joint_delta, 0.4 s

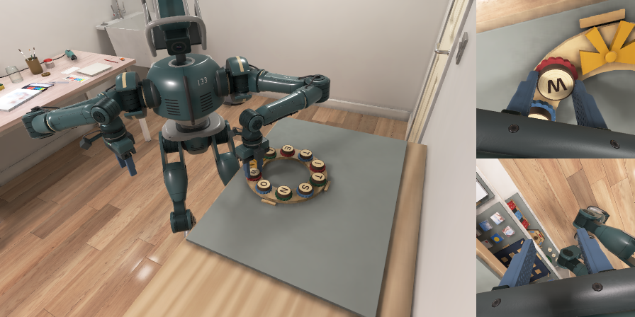R joints 99 58 -78 119 -76 104 -60, 373 -233 156, 0 0 -100, -84 -54 0, 54. L joints 95 50 -93 119 -88 88 93, 391 178 54, 1 0 -100, -41 91 0, 44. Torso joints 257. Base. Camera 1196 -4 760, -78 13 -62, 21 97 -7

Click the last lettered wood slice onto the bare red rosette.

L497501499501497498500510 B500500500
